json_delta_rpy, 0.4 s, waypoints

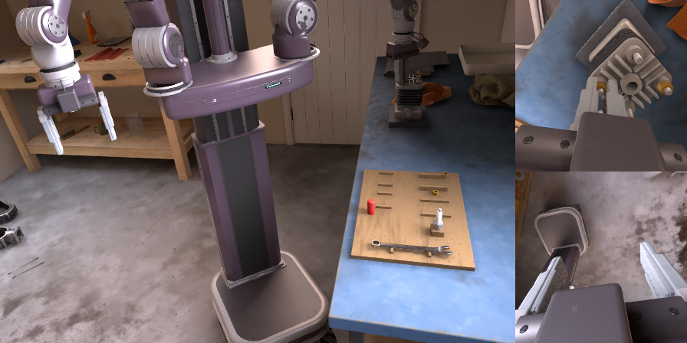R 300 -405 366, 0 0 -100, 0 -100 0, 94. L 8 598 172, 0 0 -100, 10 100 0, 12. Base. Camera 1156 -324 706, -82 26 -51, 37 92 -13

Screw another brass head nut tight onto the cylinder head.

{"right": {"position": {"x": -0.2, "y": 0.4, "z": 0.2}}, "left": {"position": {"x": -0.6, "y": 0.0, "z": 0.9}, "rotation": {"roll": 0.0, "pitch": -0.1, "yaw": -54.2}, "grip": 0.00}}
